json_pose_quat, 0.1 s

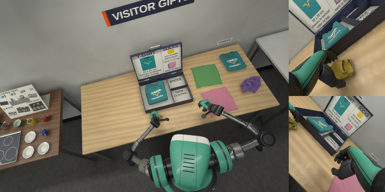R 463 -249 967, 9 3 -100, 96 25 9, 23, tips 15 28 124, 21 66 125, 4 66 126, -13 66 122, -28 68 109. L 530 127 834, 5 -1 -100, -100 5 -5, 80, tips 15 1 124, 21 -94 125, 4 -94 125, -13 -95 121, -28 -96 107. Base. Camera -13 124 2270, 48 4 -87, -20 -97 -16
{"right": {"position": [0.463, -0.249, 0.967], "rotation": [0.026, 0.610, 0.791, 0.038], "gripper": 0.023, "thumb": [0.015, 0.028, 0.124], "index": [0.021, 0.066, 0.125], "middle": [0.004, 0.066, 0.126], "ring": [-0.013, 0.066, 0.122], "little": [-0.028, 0.068, 0.109]}, "left": {"position": [0.530, 0.127, 0.834], "rotation": [0.012, -0.688, 0.725, -0.021], "gripper": 0.080, "thumb": [0.015, 0.001, 0.124], "index": [0.021, -0.094, 0.125], "middle": [0.004, -0.094, 0.125], "ring": [-0.013, -0.095, 0.121], "little": [-0.028, -0.096, 0.107]}, "base": [0.000, 0.000, 0.000]}

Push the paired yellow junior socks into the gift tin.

{"right": {"position": [0.462, -0.249, 0.966], "thumb": [0.015, 0.027, 0.124], "middle": [0.004, 0.066, 0.125], "ring": [-0.012, 0.066, 0.122]}, "left": {"position": [0.530, 0.127, 0.832], "thumb": [0.015, 0.000, 0.124], "middle": [0.004, -0.095, 0.125], "ring": [-0.013, -0.094, 0.122], "little": [-0.027, -0.095, 0.107]}}
